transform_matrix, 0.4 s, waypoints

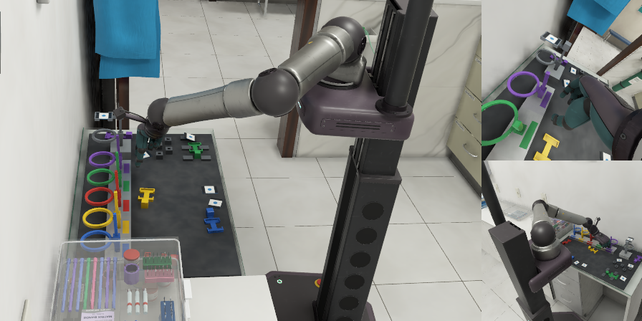R 570 9 884, 21 3 -98, 12 -99 0, 26, tips 15 18 124, 15 75 126, 6 43 74, -10 41 66, -21 39 59. Base. Camera 403 1453 1812, -7 -84 -54, -100 2 9
matrix: 0.969 0.122 0.214 0.570 0.119 -0.993 0.027 0.009 0.216 -0.001 -0.976 0.884; gripper: 0.026; thumb: 0.015 0.018 0.124; index: 0.015 0.075 0.126; middle: 0.006 0.043 0.074; ring: -0.010 0.041 0.066; little: -0.021 0.039 0.059
base: 0.000 0.000 0.000

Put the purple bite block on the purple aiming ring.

matrix: 0.980 0.055 0.189 0.593 0.054 -0.998 0.009 -0.150 0.189 0.001 -0.982 0.880; gripper: 0.025; ring: -0.010 0.040 0.066
